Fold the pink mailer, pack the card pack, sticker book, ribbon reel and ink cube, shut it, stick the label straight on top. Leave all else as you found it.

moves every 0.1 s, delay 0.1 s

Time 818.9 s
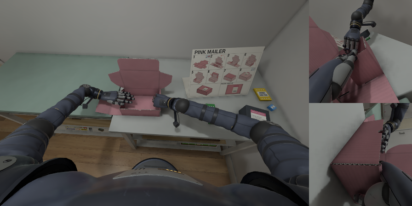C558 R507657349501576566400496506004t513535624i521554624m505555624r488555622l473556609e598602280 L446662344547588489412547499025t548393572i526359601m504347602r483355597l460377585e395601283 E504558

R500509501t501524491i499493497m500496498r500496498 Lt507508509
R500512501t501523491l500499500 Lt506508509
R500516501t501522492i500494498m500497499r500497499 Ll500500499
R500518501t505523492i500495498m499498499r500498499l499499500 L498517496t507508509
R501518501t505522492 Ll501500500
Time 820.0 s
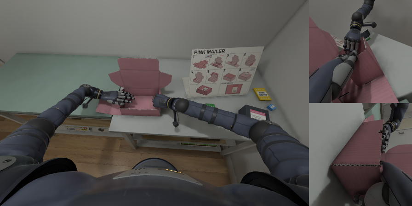C558 R506657350500576565400495506005t512534624i521553623m504554624r487555621l473555609e597602282 L446662345547588488412547498026t548394574i526359600m504347602r483355597l460378586e395601284 E504558

Rt505521493 Ll500501501
Rt505520493i499497499m500499499 Lt508508508
Rt504519493
Rt504519494m500499500r500499500
R501518502t504518494i500498499 Ll500499500
hold
Rr501498499 Lt509508507l501499499
Li500501500l501498498
hold
Rr500499500 Li500497496
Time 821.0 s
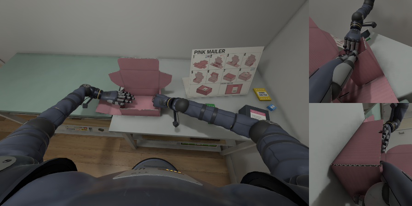C558 R506657350500576565400495506005t512534624i520553623m504554624r488555621l473555609e597602282 L446662345547588488412547498026t549394575i526360601m504347602r483355597l461377585e395601284 E504558

hold
Ll499500500
R503518502r500498499 Li501496495
R504518501 Ll499501500
R505518502 Ll500502502
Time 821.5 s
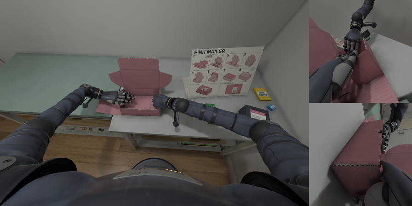C558 R506657350500576565400495506005t512534624i520554623m504555624r487555621l473555609e597602282 L446662345547588488412547498026t549394575i526360601m504347602r483355597l460376584e395601284 E504558

Ll500501500
Lt509508507
hold
Ll500499499
Ll500498499
R504518502
R502518502 Lt509507506l500501501
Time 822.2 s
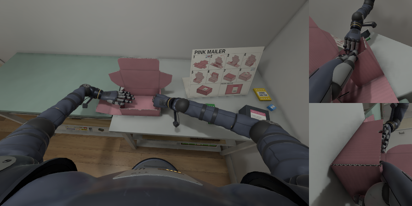C558 R507657350500576565400495506005t512534624i520554623m504555624r487555621l472556610e598602282 L446662345547588488412547498026t549394574i527359600m504347602r483355597l460376583e395601284 E504558

R500518502 Ll500501500
R498518502 Ll499500500
R497518502 Ll499501501
hold
Lt508507507l500501501
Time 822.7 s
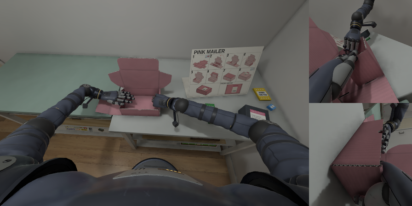C558 R506657350500576565400495506005t512533624i520553623m504554624r487555621l473555609e596602282 L446662345547588488412547498026t549394574i527359600m504347602r483355597l460376584e395601284 E504558

Ll500501501
R497518502
L497517497
Li500501500
R498517502 Lt509508507
R499513502 Li500497496
R499509502 Ll501500500
